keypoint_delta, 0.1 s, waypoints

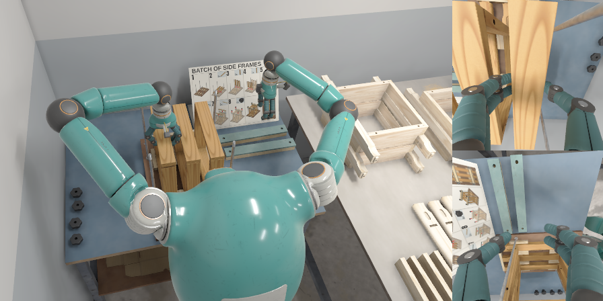R 216 1058 1118, -2 100 -1, 25 0 -97, 54, tips 0 -36 145, 12 35 146, -12 35 147. L -151 1046 921, -1 100 4, -97 0 -25, 44, tips 0 31 145, 12 -30 146, -12 -30 147. Base. Camera 1360, 5 76 65, 100 -7 0

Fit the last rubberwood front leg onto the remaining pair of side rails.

R500499500500501496498501505t500499500i500500500m500500499 L499502500515500503487500496t500476493i500517496m500519495 B500500500
